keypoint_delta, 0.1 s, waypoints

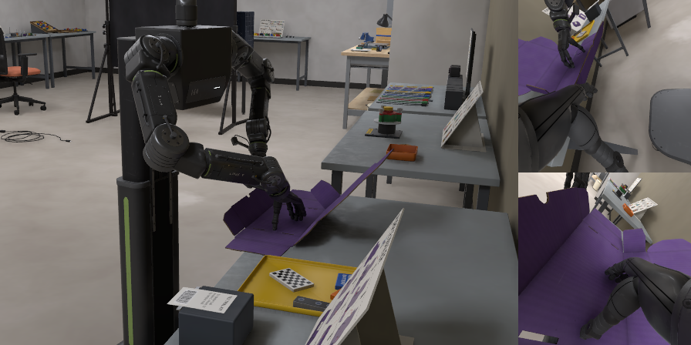R 89 625 1712, 3 100 3, 58 -4 82, 81, tips 13 -12 102, 18 90 104, 4 87 105, -11 90 102, -24 88 86. L -4 619 2039, -10 99 3, -24 -5 97, 81, tips 13 31 89, 18 -111 90, 3 -111 90, -11 -111 87, -26 -105 70. Base. Camera 1458, 1 27 96, 100 -2 0

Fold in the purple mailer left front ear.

R499511500501498509493500494t500506501i500500500m500500501r500500500l500500500 L542486484501501498501500498t500500500i499499499m500500500r499500500l500500500 B500500500
